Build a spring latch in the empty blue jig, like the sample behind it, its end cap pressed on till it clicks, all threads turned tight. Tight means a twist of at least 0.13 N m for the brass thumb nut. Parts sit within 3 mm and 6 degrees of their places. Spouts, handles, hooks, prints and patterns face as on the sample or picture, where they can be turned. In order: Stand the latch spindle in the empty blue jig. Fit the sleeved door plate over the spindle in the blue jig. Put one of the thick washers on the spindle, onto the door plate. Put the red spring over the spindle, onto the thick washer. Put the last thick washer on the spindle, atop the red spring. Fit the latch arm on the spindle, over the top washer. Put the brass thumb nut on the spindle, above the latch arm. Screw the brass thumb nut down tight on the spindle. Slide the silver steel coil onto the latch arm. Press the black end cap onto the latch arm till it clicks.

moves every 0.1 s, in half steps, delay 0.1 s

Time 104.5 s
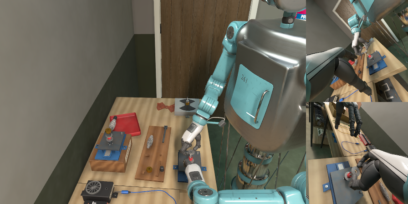C532 R535679431503600492415498447015t517525607i518566608m507545565e577643516 L528670388495590544512544411096t515512623i524395624m506394625e599627342

R500526500
R500526500
R500522500
R500516500
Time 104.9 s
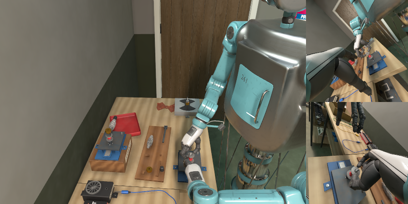C532 R534684431503600492415498447015t517525607i518566608m507545565e578643517 L528670388495590544512544411096t515512623i524395624m506394625e599627342

R500510500
hold
hold
Rt500501499i500497499
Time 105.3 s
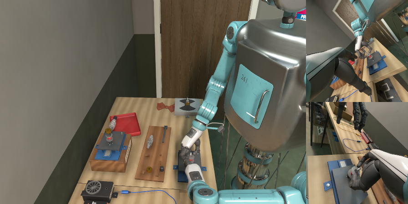C532 R534685431503600492415498447015t517525607i518566608m507545565e579643517 L529670388495590544512544411096t515512623i524395624m506394625e599627342

Rt500500501i500499500
Rt500499500i500501500
Rt500498500i500502500
Rt500497500i500503500
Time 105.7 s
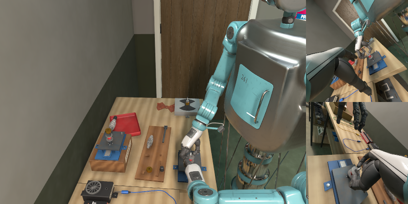C532 R534685431503600492415498447016t517525607i517566608m507545565e579643517 L528670388495590544512544411096t515512623i524395624m506394625e599627342

Rt500496500i500503500
Rt499493500i499508500m500499504
Rt499496499m500499507
Rm500499507
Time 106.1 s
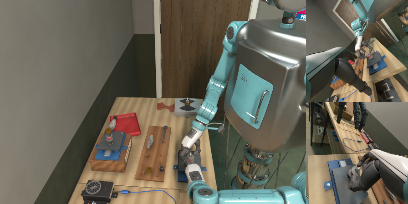C532 R534685431503600492415498447024t516519607i517572608m507544566e579643517 L528670388495590544512544411096t515512623i524395624m506394625e599627342

Rm499500505
R500488500m499500503
R500470500
R500450500m500500502
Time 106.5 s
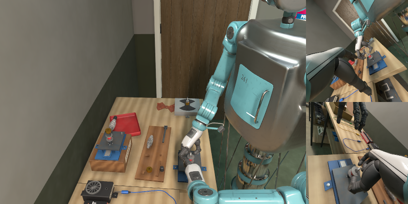C532 R534685431503600492415498447026t516518606i516576608m506544573e579643517 L528670388495590544512544411096t515512623i524395624m506394625e599627342

R500438500
R493442518499506502500
R479464548499516504500e500492534
R469490579499526507500e514490557
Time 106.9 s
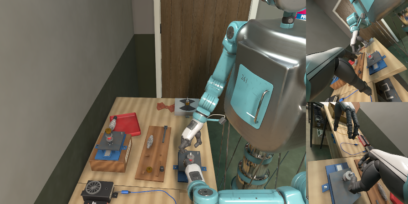C532 R534673432502600491415498448026t516518606i516576608m506544574e577643516 L528670387495590544512544411096t515512623i524395624m506394625e599627342

R462510596499532510500e527486566
R459522602499536507500e533484566
R456526602500536506500e528482559
R456528602502536504500e523482549
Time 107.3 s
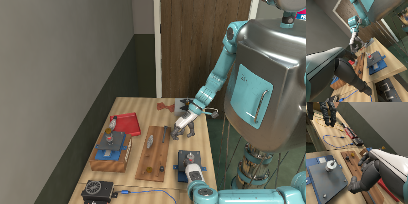C532 R525674453495599491405492471026t516518606i516576608m506544574e583639532 L529670388495590544512544411096t515512623i524395624m506394625e599627342

R458530601504534501500
R456532600505534497500
R456534600507534492500
R457538595508534491500
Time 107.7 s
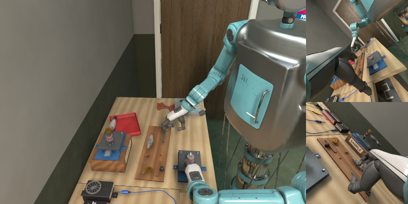C532 R517680471493600494401492492026t516518606i516576608m506544574e585636538 L529670388495590544512544411096t515512623i524395624m506394625e599627342

R461542588506530490500
R471544567505522491500e489494506
R483542538504512495500e492498501
R493530515503506500500
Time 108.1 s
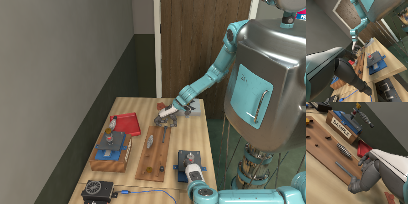C532 R509690490500600499401500513026t516518606i516576608m506544574e584635541 L528670388495590544512544411096t515512623i524395624m506394625e599627342

R499514502
R501504498500500500500
hold
hold
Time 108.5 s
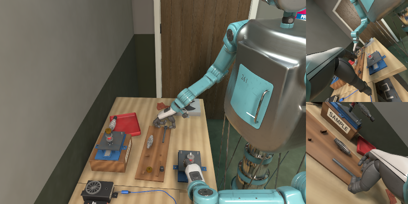C532 R509693491500600500401500515026t516518606i516576608m506544574e584635540 L528670388495590544512544411096t515512623i524395624m506394625e599627342

R501512498500498500500t501503500i500497500
R501526498500496500500t501508500i500495500
R501532498500496500500t502510500i501495500
R501532498i501495500
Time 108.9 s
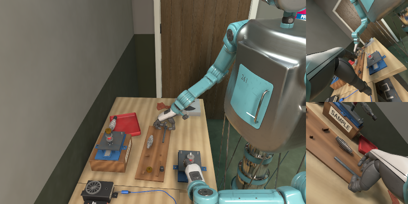C532 R509697491500600500401500513018t517524606i517572608m506544574e585635540 L528670388495590544512544411096t515512623i524395624m506394625e599627342

R501526498500498500500t500499500i501495500
R500520500t499497500i500495500
R500510500t500499500
Rt500502500
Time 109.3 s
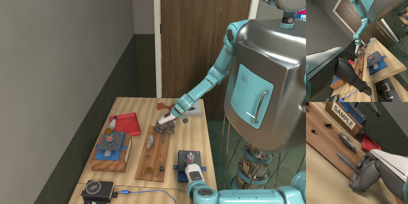C532 R509701491500600500401500512015t517525606i517566608m506544574e585636538 L528670388495590544512544411096t515512623i524395624m506394625e599627342

Rt500500499i500498499
Rt500502499i501496498m500500497
Rt500500499i500499500m500500499
Rt500503500i500498500m500500499
Rt500503501i500496501m500500502
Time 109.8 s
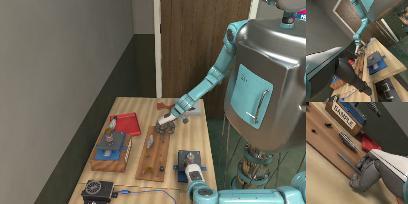C532 R509701491500600500401500512012t517527606i518564608m506543573e585636538 L528670388495590544512544411096t515512623i524395624m506394625e599627342

Rt501504501
Rt501504500i501495500
Rt501504500i501495500
Rt500503500i501495500
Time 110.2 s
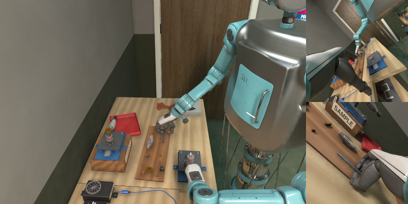C532 R509701491500600500401500512004t518532606i519559608m506543574e585636538 L528670388495590544512544411096t515512623i524395624m506394625e599627342

Rt500503500i501495500
Rt500503500i500495500
Rt500503500i500497500
Rt500500499i500498499m500500499
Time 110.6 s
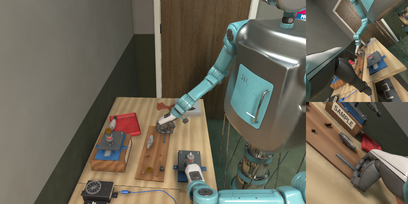C532 R509701491500600500401500512000t518535607i519555609m506543574e585636538 L528670388495590544512544411096t515512623i524395624m506394625e599627342

Rt500502498i500497497m500500497
Rt501504497i501495496
R500498500m500500497
R500492500t501506498i501494498m500500497
R500482500m500500497
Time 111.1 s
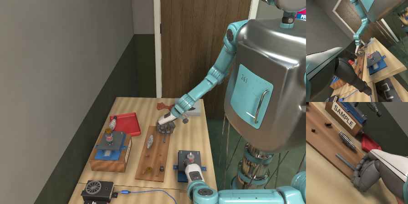C532 R509701491500600500401500512000t518535606i519554607m506544571e585636539 L528670388495590544512544411096t515512623i524395624m506394625e599627342

R500476500m500500497
R500472500i501494497m500500497
R500470500
R500476500t500506497i501494496m500500497
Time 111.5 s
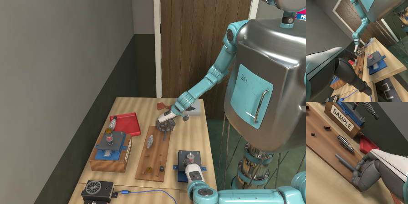C532 R509696491500600500401500512000t518535606i519553609m506544567e585635540 L528670388495590544512544411096t515512623i524395624m506394625e599627342

hold
Rm500500497
hold
hold
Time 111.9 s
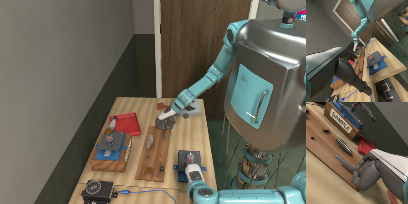C532 R509694491500600500401500512000t518535606i519553608m506544565e585635541 L528670388495590544512544411096t515512623i524395624m506394625e599627342

R500480500m500501499
R500460497500498500500
R502458494501488498500
R508468488500478500500e485480527
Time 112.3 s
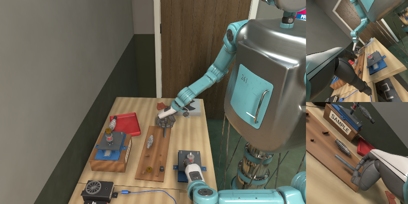C532 R509689491500600500401500511000t518535606i519553608m506544563e584634542 L528670388495590544512544411096t515512623i524395624m506394625e599627342

R510478482500468500500
R510486479500464500500
R511490478500462500500
R513492479500462500500
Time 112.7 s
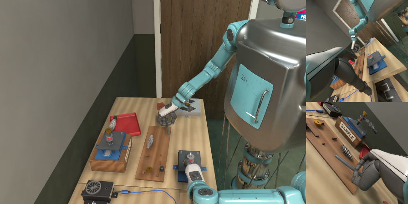C532 R511685487500600500401500488000t518535606i519553608m506545563e581629548 L528670388495590544512544411096t515512623i524395624m506394625e599627342

R513492479498460499500
R511490478498460499500
R511490478498460499500
R513492479500462500500
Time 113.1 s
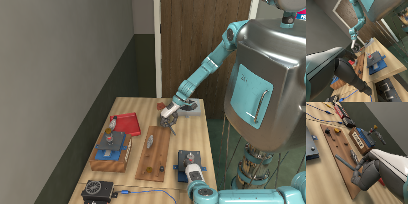C532 R514683483500600500408500460000t518535606i519553608m506545563e576624553 L528670388495590544512544411096t515512623i524395624m506394625e599627342

R513492479500462500500
R511492478498462499500
R510492479498462499500
R511492481500462500500
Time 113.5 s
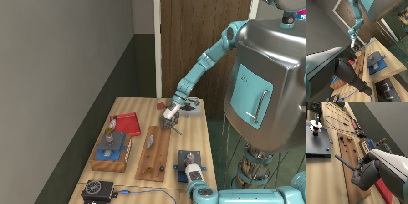C532 R516681478500600500421500439000t518535606i519553608m506545563e572620555 L528670388495590544512544411096t515512623i524395624m506394625e599627342

R513492479500460500500
R511492478500460500500
R511492478498462499500
R511492481500462497500
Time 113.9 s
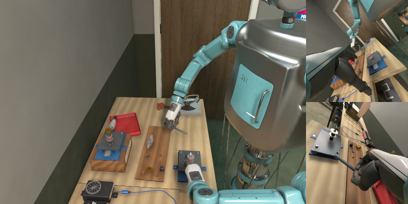C532 R519680474500600500441500419000t518535606i519553608m506545563e566616556 L528670388495590544512544411096t515512623i524395624m506394625e599627342

R511492481501462498500
R511492478500460500500
R511494478498460499500
R511492478498462499500
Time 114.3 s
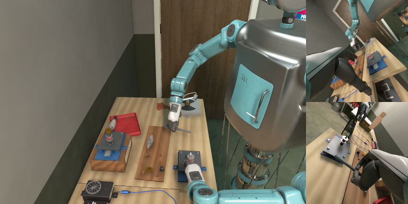C532 R521678469500600500469501405000t518535606i519553608m506545563e558613554 L528670388495590544512544411096t515512623i524395624m506394625e599627342

R511494478500462500500
R513494479500460500500
R513494479500460500500
R511492478500462500500
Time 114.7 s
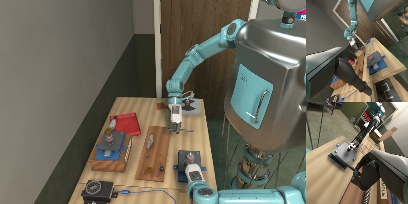C532 R524677465500600500496500400000t518535606i519553608m506545563e553613550 L528670388495590544512544411096t515512623i524395624m506394625e599627342

R511494478501462498500
R511494478501460498500
R511494478500460500500
R513494479500462500500
